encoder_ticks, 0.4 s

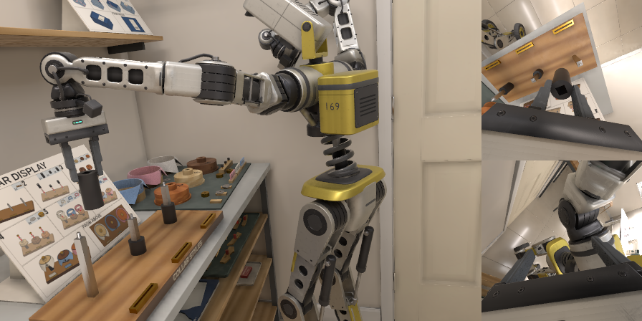R joints 163 20 -139 117 -4 108 144, 176 -161 392, -73 -24 -64, -69 19 70, 110. L joints 65 117 -60 65 98 -102 -56, 117 717 279, 1 -1 -100, 14 99 -1, 38. Torso joints 452. Base. Camera -650 991 467, 71 -65 -26, -69 -71 -11
3898,2276,463,3381,2004,3282,3687,110,2784,3384,1371,2789,3161,889,1407,38,452,0,0,2048

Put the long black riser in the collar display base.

3899,2277,463,3381,2004,3282,3687,110,2747,3306,1391,2564,3109,902,1259,29,452,0,0,2048
